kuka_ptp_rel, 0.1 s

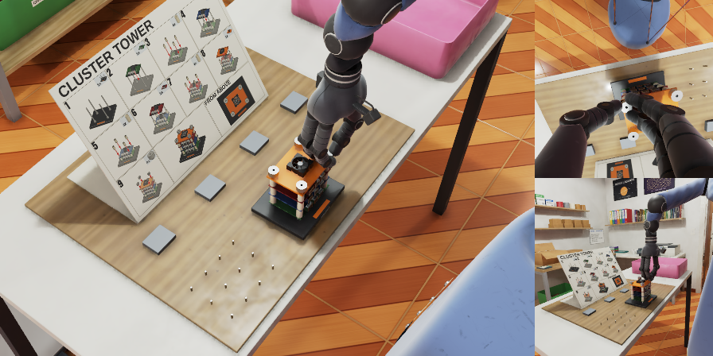R joints 125 34 -112 135 -66 18 96, 532 -99 135, 0 5 -100, -7 100 5, 4, tips 0 -14 178, 15 11 179, -15 14 180. Torso joints 554. Camera -79 463 1088, 51 -35 -78, -57 -82 0

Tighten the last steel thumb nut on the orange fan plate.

PTP_REL {A1 0.04, A2 -0.03, A3 0.00, A4 0.17, A5 0.07, A6 -0.29, A7 9.89}
GRIP(0.0)
SET_middle({middle_x 0.0, middle_y 1.2, middle_z 0.5})
